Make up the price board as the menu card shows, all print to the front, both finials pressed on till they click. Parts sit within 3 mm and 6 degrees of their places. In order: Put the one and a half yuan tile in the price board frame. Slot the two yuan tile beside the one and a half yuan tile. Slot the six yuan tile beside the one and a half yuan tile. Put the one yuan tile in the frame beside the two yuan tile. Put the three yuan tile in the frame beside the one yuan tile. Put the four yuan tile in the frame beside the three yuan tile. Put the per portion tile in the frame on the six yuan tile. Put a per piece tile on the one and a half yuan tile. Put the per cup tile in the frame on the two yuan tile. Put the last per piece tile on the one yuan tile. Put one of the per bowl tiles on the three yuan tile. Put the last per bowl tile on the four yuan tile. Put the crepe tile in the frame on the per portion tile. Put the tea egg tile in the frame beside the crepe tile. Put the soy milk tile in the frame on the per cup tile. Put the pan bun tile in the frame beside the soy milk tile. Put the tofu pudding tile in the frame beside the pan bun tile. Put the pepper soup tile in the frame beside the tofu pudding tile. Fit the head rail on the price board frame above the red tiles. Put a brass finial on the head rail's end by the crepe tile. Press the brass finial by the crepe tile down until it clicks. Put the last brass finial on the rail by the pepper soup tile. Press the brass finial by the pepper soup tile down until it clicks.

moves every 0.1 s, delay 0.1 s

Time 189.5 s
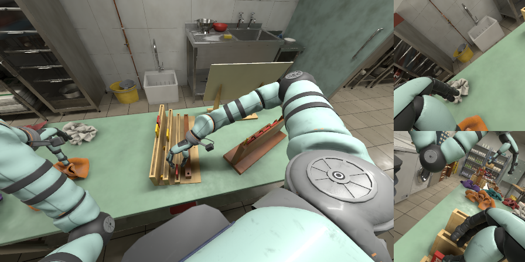C550 R485624307491590458402485489022t513522605i520556606m505557606e573550333 L403592303500600499548499412081t513510603i518411604m503410605e439607252 E471546

R500502498
hold
hold
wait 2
R499499499
hold
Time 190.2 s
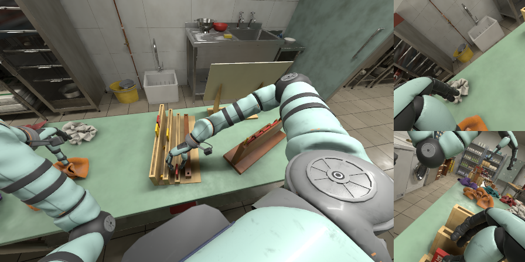C550 R484627306490590458402485491022t513522605i520556606m505557606e572551333 L403591303500600499548499412081t513510603i518411604m503410605e439607252 E471546

hold
R499509499t500504500i500496500m500496500
R499518500500501501500t500506500i500494500m500494500
R499516500t500506500i500494500m500494500
R500510499t500505500i500494500m500494500
R500505499t500505500i500494500m500494500
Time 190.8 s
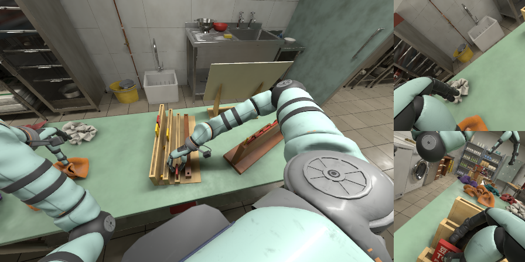C550 R484633306489590458402484492010t513528605i520551606m505551606e572558333 L403591303500600499548499412081t513510603i518411604m503410605e439607252 E471546

Rt500505500i500493500m500494500
Rt500500499i500497499m500494499
Rt500505498i499496498m500498498
R500498499t501511496i499495497m500497497
R500493499t502517494i499496497m500497497
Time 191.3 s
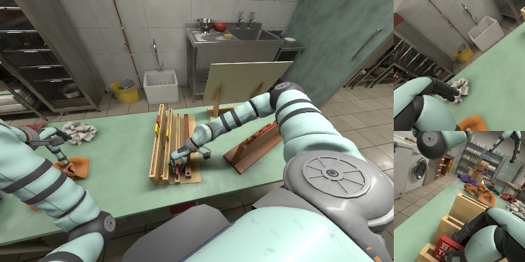C550 R484634307488590458402484492004t513527605i520544606m505545605e571558333 L403591303500600499548499412081t513510603i518411604m503410605e439607252 E471546

R500486499
R503475500500498500500t501515495i499495497
R509465503500494500500t501513496m499495498
R522460509500488499500t501512496i499493497
R535459515500482499500
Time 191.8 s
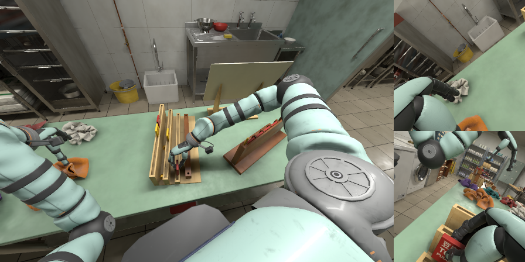C550 R486625307490590458402484488003t513531604i520547606m505547605e575551332 L403591303500600499548499412081t513510603i518411604m503410605e439607252 E471546

R543463519500477499500
R548468521500474498500
R551473522500473498500
R551476522500472498500
R552479523500472498500
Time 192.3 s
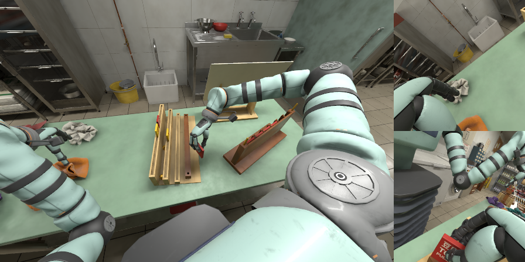C550 R514605320511591460418486445003t513531604i521546605m505547605e587539326 L403591303500600499548499412081t513510603i518411604m503410605e439607252 E471546

R553481523500472498500
R553482522501471498500
R554484523501471497500
R554486523501471497500e496485499
R554487522501471498500
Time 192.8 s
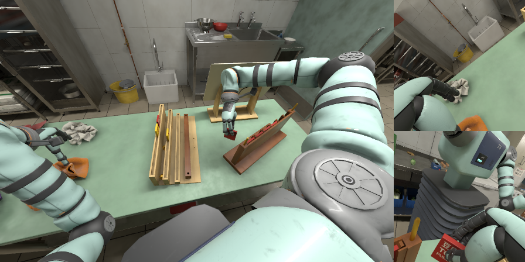C550 R544596333530591473457488411003t513531604i521546605m505547605e589532323 L403591303500600499548499412081t513510603i518411604m503410605e439607252 E471546

R554488522501471498500
R555489522502471498500
R556490522502470498500
R556492522501470498500
R556494523501471498500
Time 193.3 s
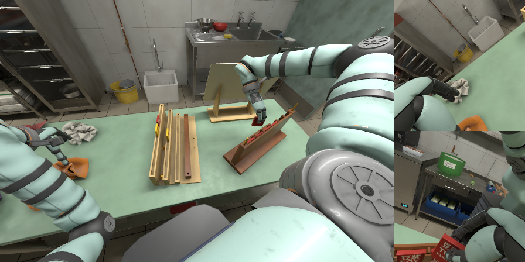C550 R574592347539592495509491401003t513531604i521546605m505547605e592524319 L403591303500600499548499412081t513510603i518411604m503410605e439607252 E471546

R556495522502471499500
R553498520502472499500
R547501518502475499500
R533504513501483499500
R519506507501490498500
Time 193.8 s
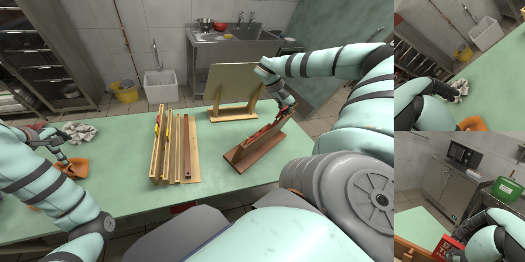C550 R602592359536592516554494416003t513531604i521546605m505547605e600523312 L402591303500600499548499412081t513510603i518411604m503410605e439607252 E471546

R508503503501495499500t503512496i498493498
hold
R500498498
hold
hold
